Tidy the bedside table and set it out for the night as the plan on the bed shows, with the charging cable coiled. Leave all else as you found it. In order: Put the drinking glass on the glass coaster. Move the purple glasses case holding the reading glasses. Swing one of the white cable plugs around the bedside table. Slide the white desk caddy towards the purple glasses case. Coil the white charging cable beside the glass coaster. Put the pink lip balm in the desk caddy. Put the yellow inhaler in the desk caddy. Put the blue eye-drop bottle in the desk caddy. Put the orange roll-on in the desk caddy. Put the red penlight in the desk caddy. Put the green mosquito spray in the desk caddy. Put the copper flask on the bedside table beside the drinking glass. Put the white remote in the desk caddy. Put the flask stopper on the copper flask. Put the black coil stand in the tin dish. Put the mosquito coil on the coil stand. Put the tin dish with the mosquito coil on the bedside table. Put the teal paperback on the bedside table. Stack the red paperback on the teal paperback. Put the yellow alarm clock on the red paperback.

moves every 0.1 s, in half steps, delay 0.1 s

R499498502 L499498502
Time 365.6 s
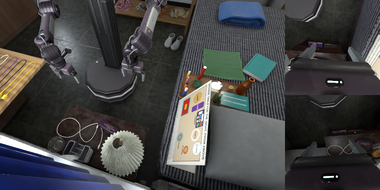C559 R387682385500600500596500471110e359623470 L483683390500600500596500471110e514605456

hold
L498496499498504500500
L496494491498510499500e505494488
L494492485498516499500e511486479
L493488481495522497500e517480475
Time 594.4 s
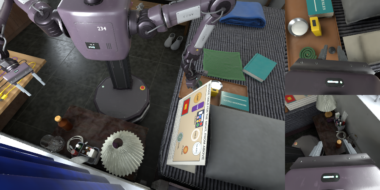C559 R365658350557571458441500419070e332590455 L589713383548582470447500415032e574580404

hold
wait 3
L496498501
hold
hold
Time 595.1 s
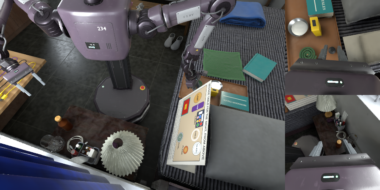C559 R365658350557571458441500419070e332590455 L589713383549582470447500415032e574580404

L500500500
hold
L500502500
L500510500
L502520500
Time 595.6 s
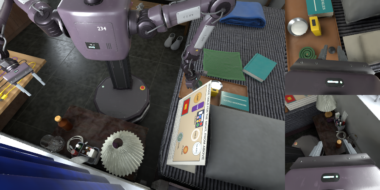C559 R365658350557571458441500419070e332590455 L589713383549582470447500415032e574580404

L501534498
L500544498
L500538500
L500526502
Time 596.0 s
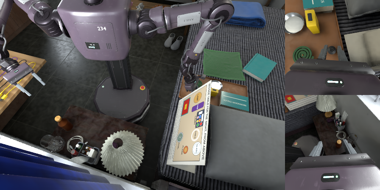C559 R365658350557571458441500419070e332590455 L589722383549582470447500415032e576588404

L499514502
hold
hold
L500498500500500500474
hold
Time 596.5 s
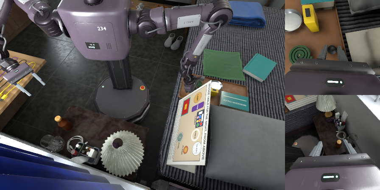C559 R365658350557571458441500419070e332590455 L589724383549582470447500415032e577592404

hold
hold
hold
hold
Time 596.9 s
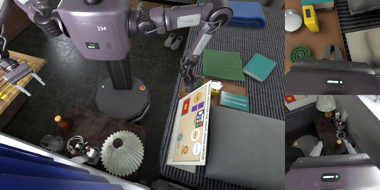C559 R365658350557571458441500419070e332590455 L589724383549582470447500415012e577592404

L500500502
L500490502
L500478502
L500464500
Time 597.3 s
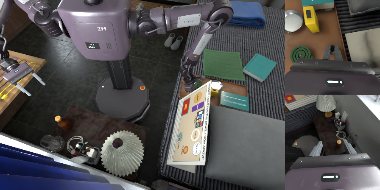C559 R365658350557571458441500419070e332590455 L590723383549582470447500415012e577591404

L500454500
L500458500
L498470500
hold
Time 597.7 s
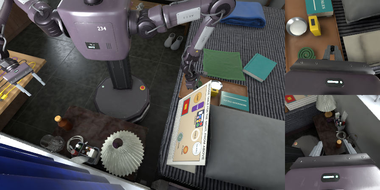C559 R365658350557571458441500419070e332590455 L590714383549582470447500415012e574582404

L500496502
hold
hold
hold
L507488511500492500500
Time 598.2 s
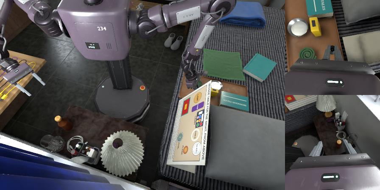C559 R365658350557571458441500419070e332590455 L589713383549582470447500415012e574580404

L518480522500484500500
L537476540500474500500
L556480558500466500500
L579494571500460500500
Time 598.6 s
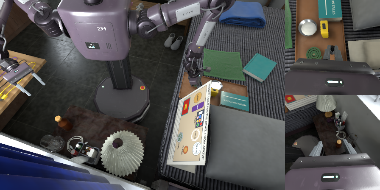C559 R365658350557571458441500419070e332590455 L596709389553582477461500408012e572576404

L594510572500460500500
L592518556500464500500
L581520538500470500500
L557516521502480500500
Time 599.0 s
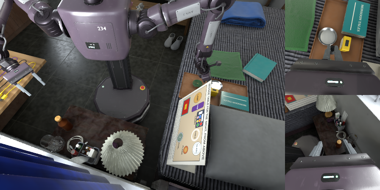C559 R365658350557571458441500419070e332590455 L613711402557582491486499401012e572576406

L531510511502488500500
L516502504500494500500
L507500502
hold
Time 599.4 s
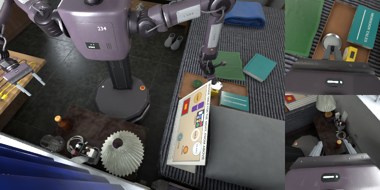C559 R366658350557571458441500419070e332590455 L622714405557582498497500400012e574580406

hold
hold
L515502501
L531508501
L535524502
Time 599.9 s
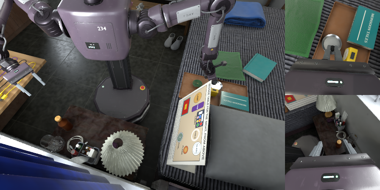C559 R365658350557571458441500419070e332590455 L624714405557582498497500400012e574581406

L532540503
L519540502
L506528501500500500514
L500512500500500498513
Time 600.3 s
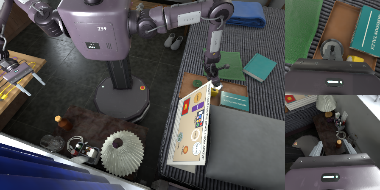C559 R366658350557571458441500419070e332590455 L631722405557582498497500400012e576589405

hold
hold
L498502500
hold
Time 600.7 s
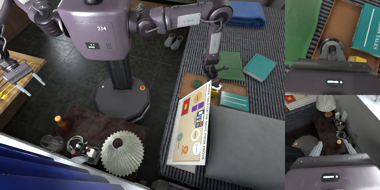C559 R365658350557571458441500419070e332590455 L631723405557582498497500400026e577591405

hold
hold
L500486500
L500470502
L497450503
